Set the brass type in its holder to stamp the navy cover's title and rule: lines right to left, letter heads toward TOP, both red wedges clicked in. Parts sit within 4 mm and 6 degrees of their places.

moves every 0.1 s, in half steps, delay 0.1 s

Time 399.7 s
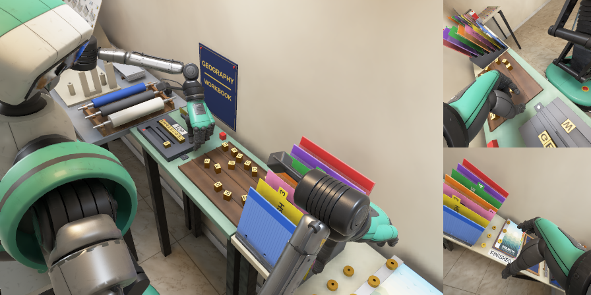C539 R549621334500600501582500557096t515488623i521606624m504606625r487607622l472604602e482629277 L481677469487599494450499586012t515472625i515434625m506457574r490460566l479461560e396612497

L558502474494404502500e492478505
L554500474496410500500e502474502
L547498479496420498500e512472499
L542498477496428498500e520482497
L538502477496430500500e524508494
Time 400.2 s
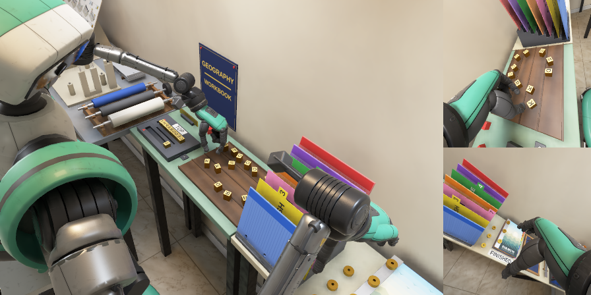C539 R549621334500600501582500557096t515488623i521606624m504606625r487607622l472604602e482629277 L494677462493598481404499529012t515472625i515434625m506457574r490460566l479461560e396607498

L542502475494426500500e523544490
L546502477494420498500e531566484
L552500476496410496500
L556500472496400494500
L562498468495396492500
